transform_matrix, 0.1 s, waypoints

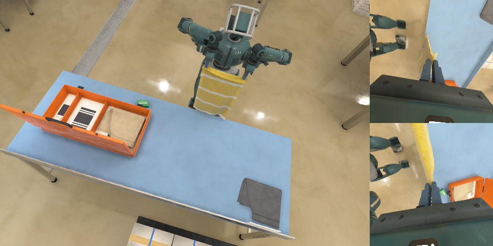R 430 -140 516, 13 0 -99, 99 -2 13, 4. L 436 113 517, 13 -1 -99, 99 -2 13, 6. Base. Camera 1506 -157 1599, -50 -1 -87, -25 96 14
right matrix: 0.020 0.992 0.125 0.430 1.000 -0.020 -0.003 -0.140 -0.001 0.126 -0.992 0.516; gripper: 0.004
left matrix: 0.019 0.991 0.130 0.436 1.000 -0.017 -0.013 0.113 -0.011 0.131 -0.991 0.517; gripper: 0.006
base: 0.000 0.000 0.000

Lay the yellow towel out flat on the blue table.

right matrix: 0.038 0.991 0.129 0.418 0.999 -0.037 -0.005 -0.145 0.000 0.129 -0.992 0.503; gripper: 0.000
left matrix: 0.027 0.990 0.140 0.421 1.000 -0.026 -0.013 0.118 -0.009 0.141 -0.990 0.503; gripper: 0.007
